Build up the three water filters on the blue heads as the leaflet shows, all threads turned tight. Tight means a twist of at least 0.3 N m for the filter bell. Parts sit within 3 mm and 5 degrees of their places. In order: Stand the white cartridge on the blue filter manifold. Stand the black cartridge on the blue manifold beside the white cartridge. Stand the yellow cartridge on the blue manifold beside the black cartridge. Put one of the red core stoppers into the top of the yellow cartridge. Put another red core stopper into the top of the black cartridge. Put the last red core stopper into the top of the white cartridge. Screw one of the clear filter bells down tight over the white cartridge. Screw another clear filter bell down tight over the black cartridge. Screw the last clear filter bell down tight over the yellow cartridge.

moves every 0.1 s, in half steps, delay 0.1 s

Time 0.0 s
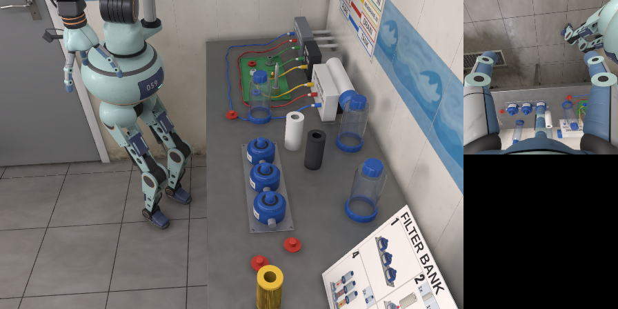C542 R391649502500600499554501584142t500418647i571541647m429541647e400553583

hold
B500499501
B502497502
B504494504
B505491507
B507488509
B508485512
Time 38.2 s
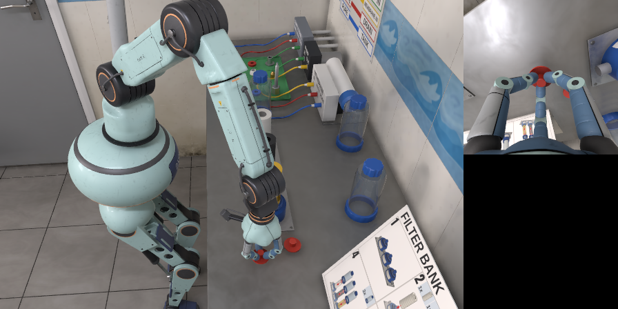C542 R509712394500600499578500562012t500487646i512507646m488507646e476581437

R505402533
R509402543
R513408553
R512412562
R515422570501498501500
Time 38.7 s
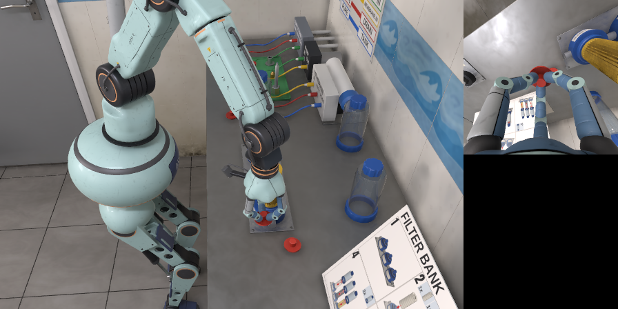C542 R512686407500600499580500560012t500487646i512507646m488507646e466565454

R516430577503494500500
R518438583503492500500
R520448590501490501500
R520468587501490501500
R517494579501492499500
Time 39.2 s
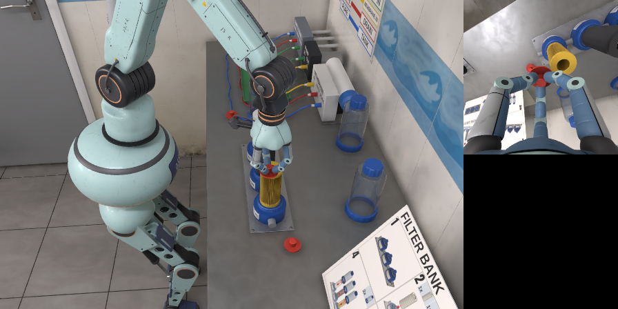C542 R517671430500600499575501566012t500487646i512507646m488507646e458557469

R510516556501494499500
R506528527501498501500
R504524507501502501500
R503512500
hold
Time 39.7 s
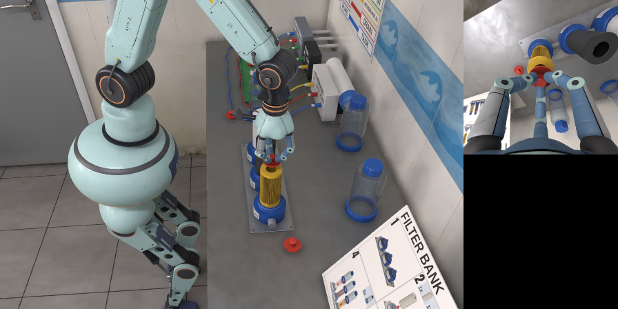C542 R519676437500600500574500567012t500487646i512507646m488507646e460558470

hold
hold
hold
R499508499
R496516498
R497524500
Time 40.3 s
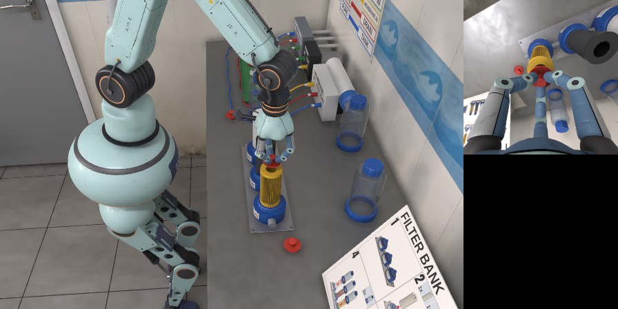C542 R519676437500600500574500567012t500487646i512507646m488507646e460558470

R500526500
R500522500
R500516500
hold
hold
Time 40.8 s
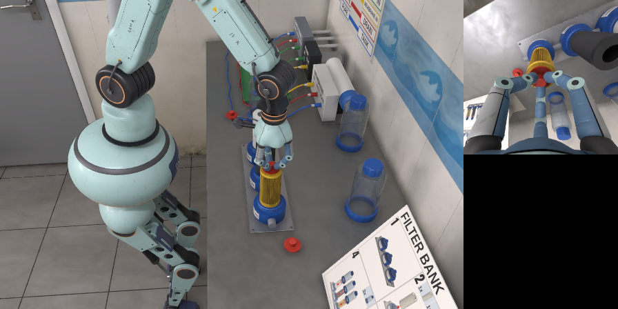C542 R519682437500600500574500567012t500487646i512507646m488507646e463560469

Rt500511494i485492491m515491491
R500498500t500504498i495497497m505497497
R500488500500498500500t500499500i501501500m499501500
R500474497t500497500i503502500m497502500
R506460483t500495500i504502500m496502500
R516454464t500486500i511506500m489506500
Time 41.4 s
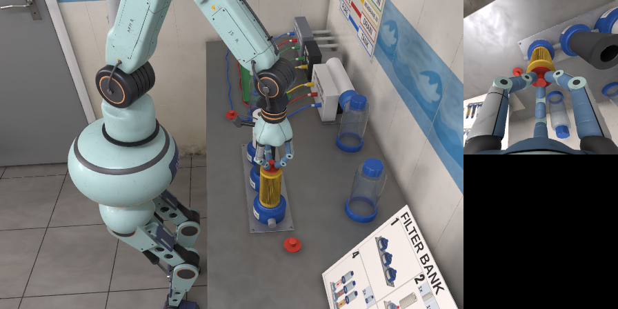C542 R519678437500600500573500568018t500484646i515508646m485509646e461558469

R529480439500504500500t500489500i509505500m491505500
R537514418500508500500
R540544413500508500500t500498500
R535562422
R530578435500502500500
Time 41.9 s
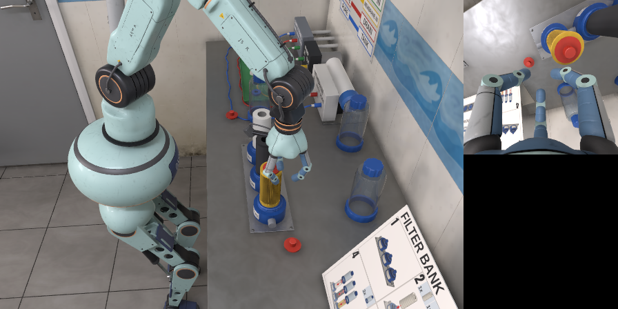C542 R527680418500600500577500564039t500472646i524513646m476514646e472567457

R524586446499502499500
R516596461499500499500
R511602476499498499500
R505596490499496499500
R501580499499494499500
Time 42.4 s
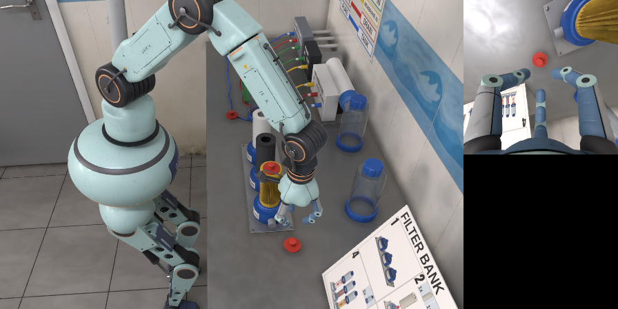C542 R532705407500600501576500565040t500472646i524514646m476514646e484583446

R500558500499494499500
R500536500
R500520500
hold
hold
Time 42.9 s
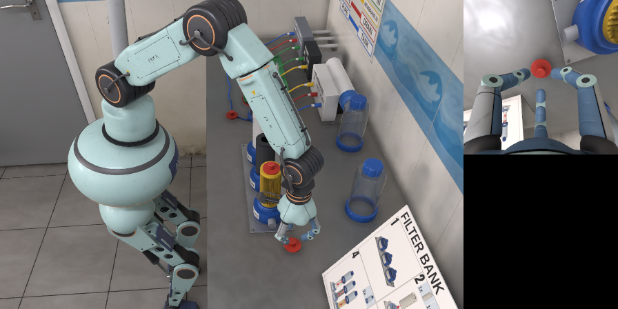C542 R532716407500600500574500567040t500472646i524514646m476514646e488588443

hold
hold
R500512500t500504500i496498500m504498500
R500524503
R501528501t500504500i496498500m504498500
R500526500t500504500i496498500m504498500
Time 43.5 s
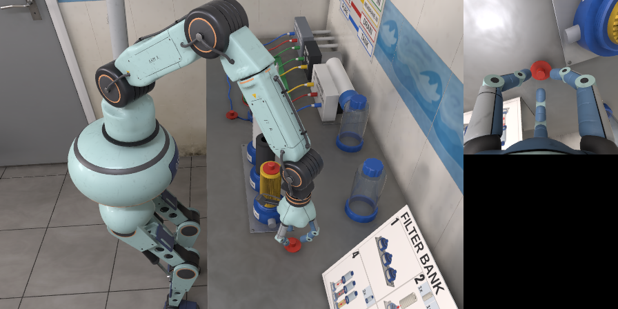C542 R532720407500600500574500567033t500475646i521512646m479512646e489591442

R500522500t500504500i496498500m504498500
R500518500t500504500i496498500m504498500
R500512500t500504500i496498500m504498500
R500506500t500504500i496498500m504497500
Rt500504500i496498500m504497500
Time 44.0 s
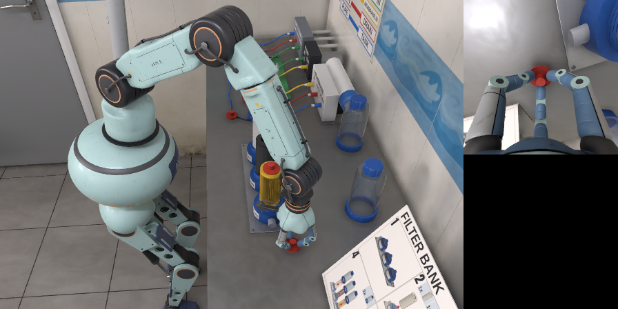C542 R532725407500600500574500567022t500481646i517510646m484510646e491593441

Rt500504500i496498500m504497500
Rt500504500i496498500m504498500
Rt500502499i496498498m504498498
Rt500508496i489493493m511494493
R500490500500502500500t500513493i482489488m518490488
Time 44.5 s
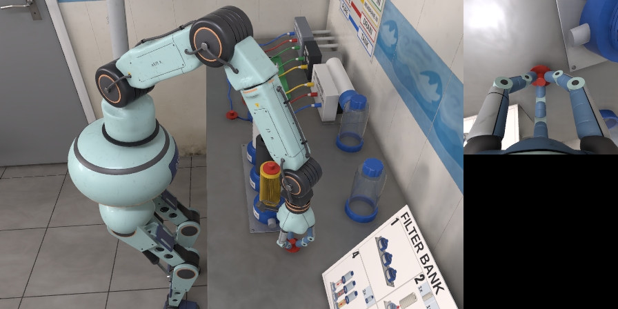C542 R532725407500600500574500567014t500485646i513507646m488507646e491593441

R500474500500506500500t500515492i481489487m519489487
R500450500500508500500
R501430501500510500500m518490489
R501410507500510500500
R503402516501510501500
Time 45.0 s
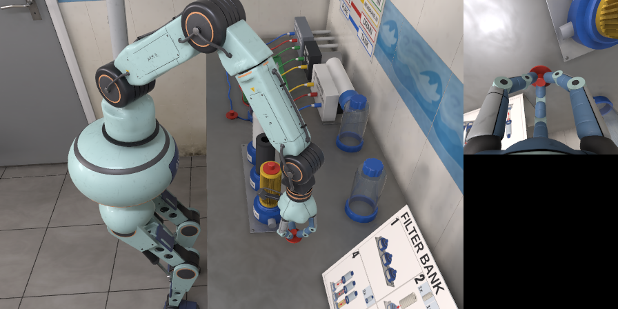C542 R532709407501600500579499561012t500485646i512507646m488507646e485583446

R508404530
R512408543
R513414559
R512422567499498501500
R507432577500494500500
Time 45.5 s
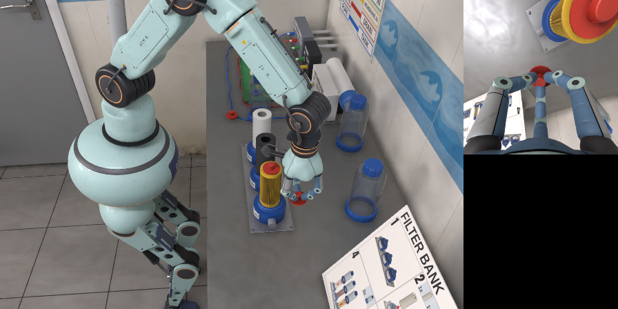C542 R535684420500600499581500559012t500486646i512507646m488507646e476570458

R503438584500494500500
R494446589501494501500
R486456591501492501500
R474464594501492501500
R463472593503492500500
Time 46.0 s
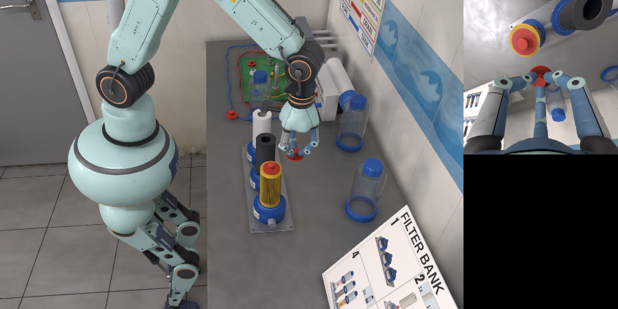C542 R533671442500600499577500564012t500486646i512507646m488507646e468562470

R452484590503492500500
R443496584501494501500
R445510571
R453524553
R472530531
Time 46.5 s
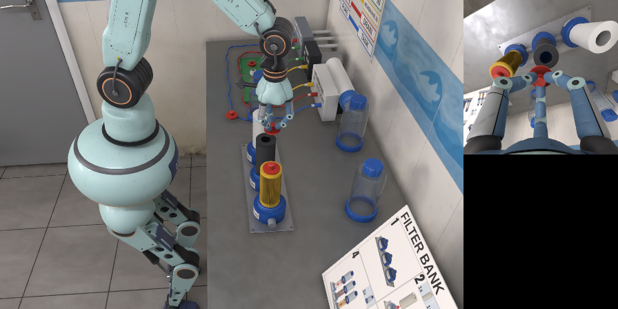C542 R519671466500600500574500568012t500486646i512507646m488507646e452554480

R488530514500502500500
R497518503
R500506500
hold
R500500500
hold
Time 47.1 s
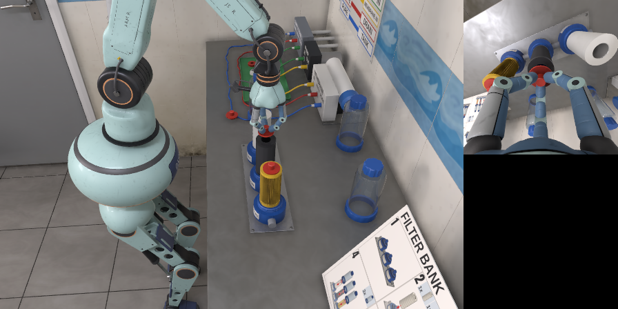C542 R517675468500600500574500567012t500486646i512507646m488507646e453554480

hold
R500508500
R500518500
R501524499t500515492i482489489m517489489
R500526500
R500524500
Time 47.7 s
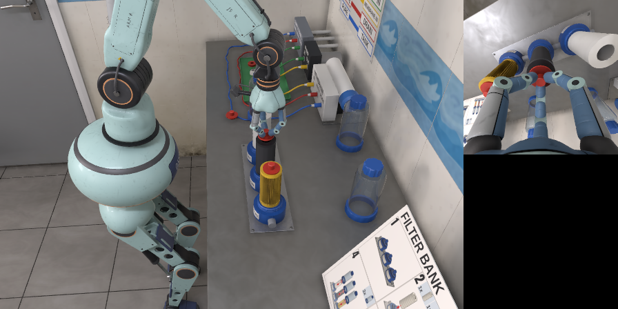C542 R518680468500600500574500567012t500486646i512507646m488506646e457556480

R500518500
R500510500
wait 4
R500502500t500512494i485491491m514491492
R500498500500502500500t500505498i494496497m506497497
R499488501501508499500t500499500i501500500m499500500
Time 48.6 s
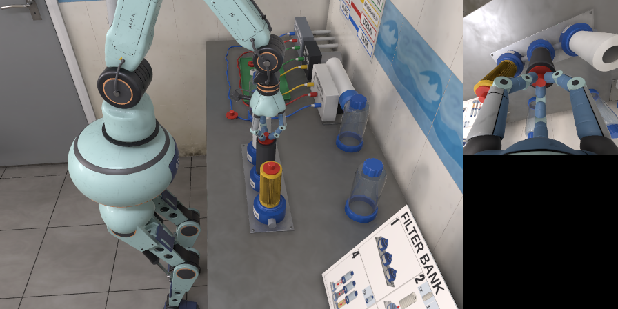C542 R518682468500600500574500567012t500486646i512507646m488507646e458556480

R497476503501516499500t500497500i502501500m498501500
R494456514501520499500t500495500i504502500m496502500
R491444532501520499500t500488500i511506500m489507500
R483458561500514500500
R473478586500508500500t500493500i507504500
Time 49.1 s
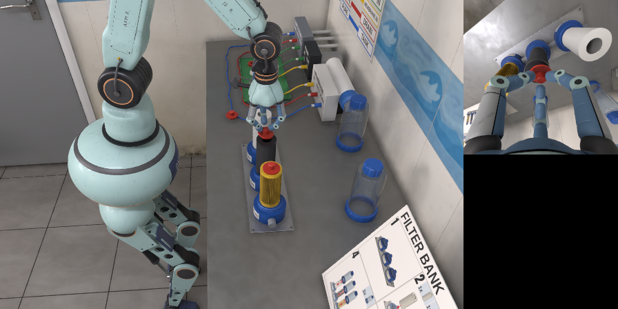C542 R517673471502600501583498556024t500479646i517510646m483509646e451553481

R470498598
R471512596501500499500
R470524598
R471530596504500499500
R473534595
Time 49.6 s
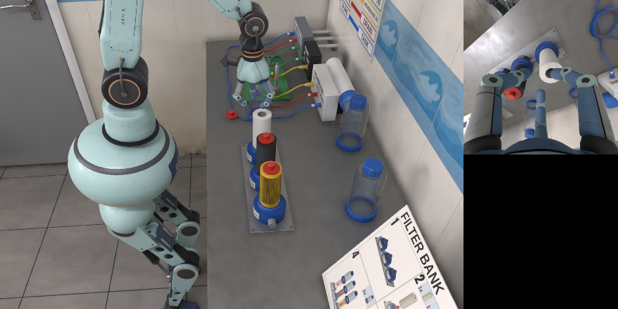C542 R509673497503600500585498553040t500472646i524514646m476514646e444552485

R470540595503502500500
R471544593501502499500
R473546592501502499500
R473550589504502499500
R473554586504504499500
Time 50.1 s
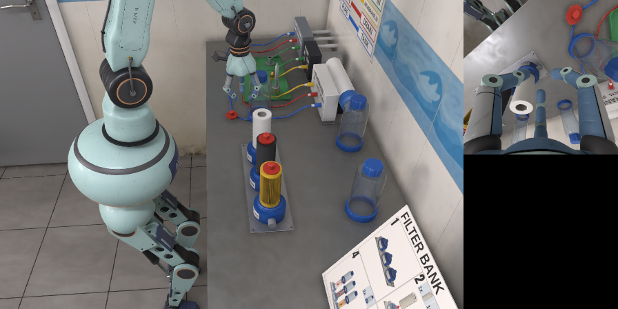C542 R502683522504600501586496551040t500472646i524514646m476514646e451554493

R473558584501506499500
R476564584501508499500
R479570578503510497500
R480574570503512497500
R483574556501518499500
